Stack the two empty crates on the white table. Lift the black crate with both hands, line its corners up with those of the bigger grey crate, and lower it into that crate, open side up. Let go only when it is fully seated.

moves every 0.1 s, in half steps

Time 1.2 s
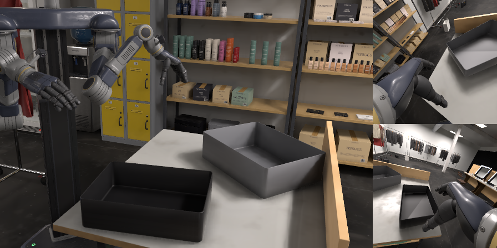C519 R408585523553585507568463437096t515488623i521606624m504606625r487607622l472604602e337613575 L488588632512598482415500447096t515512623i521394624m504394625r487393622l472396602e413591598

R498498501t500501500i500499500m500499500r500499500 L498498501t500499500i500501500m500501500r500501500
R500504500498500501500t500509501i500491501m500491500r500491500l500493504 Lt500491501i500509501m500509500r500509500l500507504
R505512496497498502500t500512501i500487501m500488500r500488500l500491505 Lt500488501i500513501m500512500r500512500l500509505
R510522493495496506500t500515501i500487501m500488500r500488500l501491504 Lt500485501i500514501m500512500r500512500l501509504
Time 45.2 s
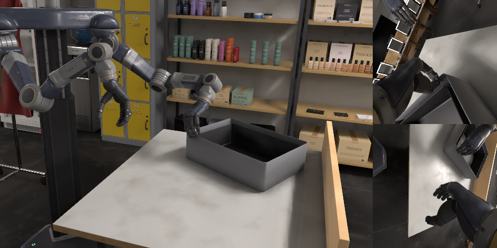C519 R434607558477583450578547541062t515508624i521585625m504585625r488586622l472588609e364594573 L511636601509596474577510562000t516458623i521447626m506447625r488450620l472451609e470597677

L558502507
L548502507502504499500i497528485m500514493
L535502507
L525502504m502512493
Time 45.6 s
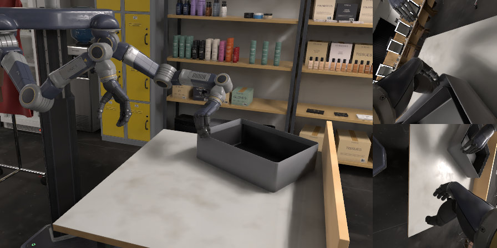C519 R434607558476583450578547541062t515508624i521585625m504585625r488586622l472588609e364594573 L521636602508596474579510560000t516458623i521447626m501448625r488451620l472451609e476590670

L512502503
hold
Lm500514492
hold
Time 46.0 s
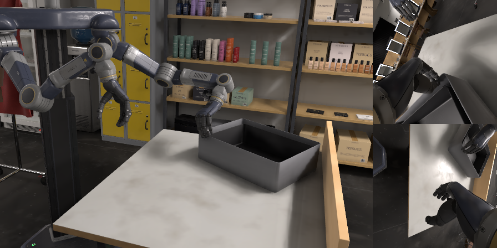C519 R434607558476583450578547541062t515508624i521585625m504585625r488586622l472588609e364594573 L522636602508596474579510560000t517458623i522447626m502448625r488451620l472451609e477589669

hold
L499502496m504512494r500500501
L500502487500496500500e504492492
L502504479500492500500
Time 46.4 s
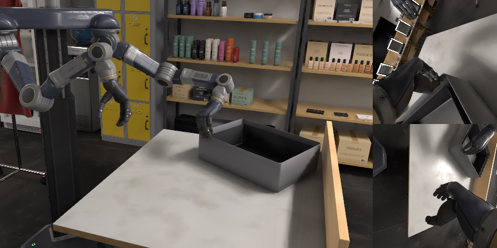C519 R434607559477583449578547541062t515508624i521585625m504585625r488586622l472588609e364594573 L522635601509596474578510562000t517458623i522447626m504448625r488451620l472451609e477588668

L500504473502490499500t504462477m502513492
L498504474502492499500
L497504480501494502500
L496504488
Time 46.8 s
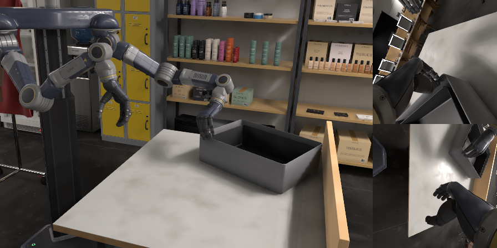C519 R434607558476583450578547541062t515508624i521585625m504585625r488586622l472588609e364594573 L523635596510596474575510566000t516459623i522448626m502448625r488451620l472451609e477588666

hold
hold
L497498500500500500500
hold
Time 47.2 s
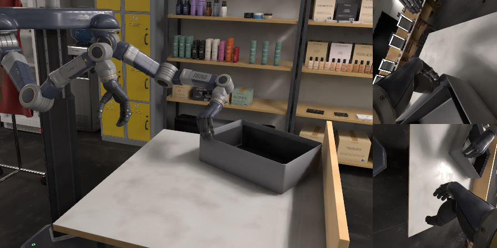C519 R434607558476583450578547541062t515508624i521585625m504585625r488586622l472588609e364594573 L523635596510596474575510565000t516459623i522448626m502448625r488451620l472451609e477588666

hold
hold
hold
Lt502470484i497522489m503511494r500499501
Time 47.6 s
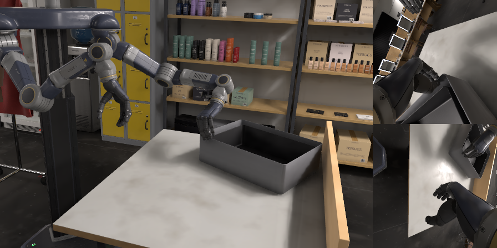C519 R434607558476583450578547541062t515508624i521585625m504585625r488586622l472588609e364594573 L523635596510596474575510565000t516459623i522448626m502448625r488451620l472451609e477588666

Lt500489496i499508497m501504498
Lt500501500i500499500m499499500r500499500l500499500
Lt500502500i500498500m499498500r500497500l500497500
Lt500502500i500497500m499497500r500496500l500496500
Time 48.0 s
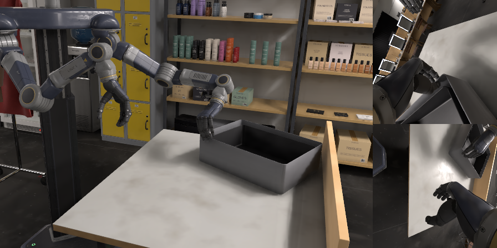C519 R434607558476583450578547541062t515508624i521585625m504585625r488586622l472588609e364594573 L523635596510596474575510566001t516462624i522445626m502446625r488450620l472449609e477588666

Lt500503500i500496500m499496500r500495500l500495500
Lt499510500i500489499m500491500r500491500l500486500
Lt499508500i499492499r500491501l500488500
Lt499504500m501495500
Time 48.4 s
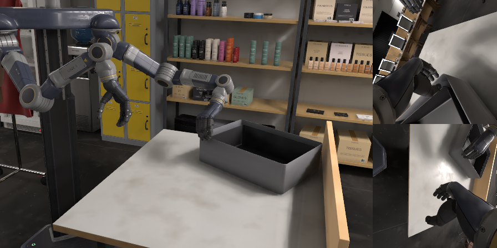C519 R434607558476583450578547541062t515508624i521585625m504585625r488586622l472588609e364594573 L523636596510596474575510566018t515469624i521436625m502437625r488440621l472436609e477588666

Lm502498500r500495501l500497500
L497496502
L496486501
L496472501t500505500i500496500m500496500r500494500l500495500
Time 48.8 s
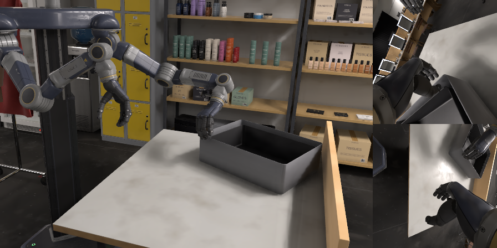C519 R434607558476583450578547541062t515508624i521585625m504585625r488586622l472588609e364594573 L523634596510596474575510566019t515470624i521436625m504436625r488436622l472434609e477588667

L494452502t500513500i500488500m500487500r500489500l500487500
L486436505502500499500t500521500i500480500m500483500r500482500l499480500
L471424514m500484500l501486500
L458418524t500510500i500491500m500490500r500489500e497496540
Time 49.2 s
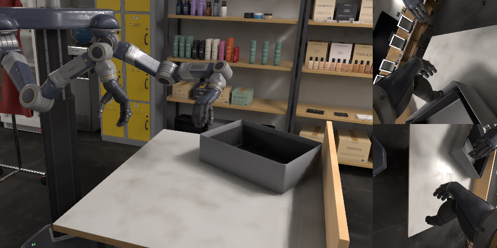C519 R434607558476583450578547541062t515508624i521585625m504585625r488586622l472588609e364594573 L519619598511596475575509566058t515490624i521416625m504417625r488418622l472414609e478587671

L454430529l501497500e494498542
L456448528
L463466520
L474478512
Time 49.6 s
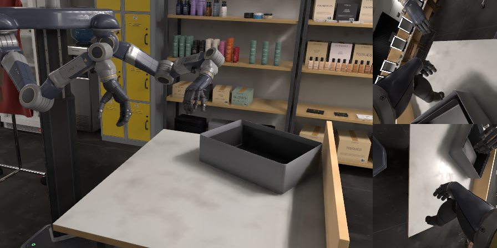C519 R434607559476583450578547541062t515508624i521585625m504585625r488586622l472588609e364594573 L511609603511596475575509566062t515492624i521415625m504414625r488414622l473412610e476587679

L486490508
hold
hold
hold
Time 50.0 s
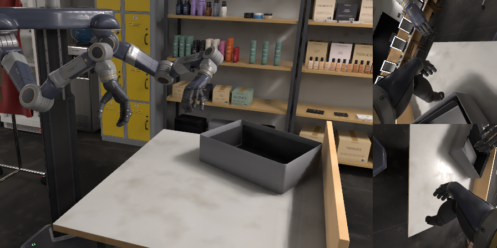C519 R434607558476583450578547541062t515508624i521585625m504585625r488586622l472588609e364594573 L510608604510596475575509566062t515492624i521415625m504414625r488414622l473412610e475588680

hold
hold
hold
L497498500
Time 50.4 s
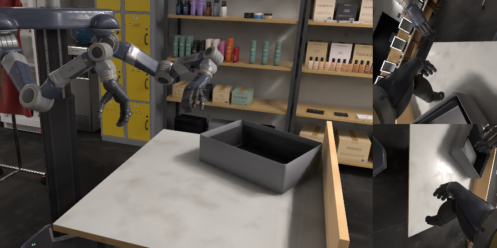C519 R434607558476583450578547541062t515508624i521585625m504585625r488586622l472588609e364594573 L510608604510596475575509566062t515492624i521415625m504414625r488414622l473412610e475588680

hold
hold
hold
hold
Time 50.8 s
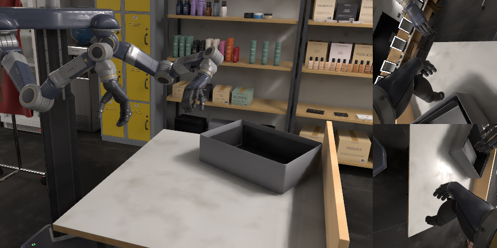C519 R434607558476583450578547541062t515508624i521585625m504585625r488586622l472588609e364594573 L510608604510596475575509566062t515492624i521415625m504414625r488414622l473412610e476588680

hold
hold
hold
hold
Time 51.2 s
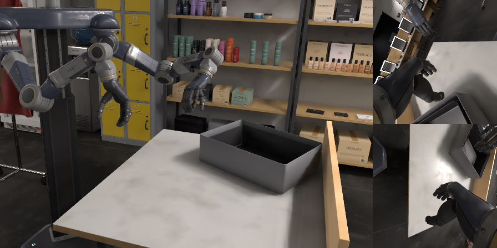C519 R434607558476583450578547541062t515508624i521585625m504585625r488586622l472588609e364594573 L510608604510596475575509566062t515492624i521415625m504414625r488414622l473412610e476588680

done
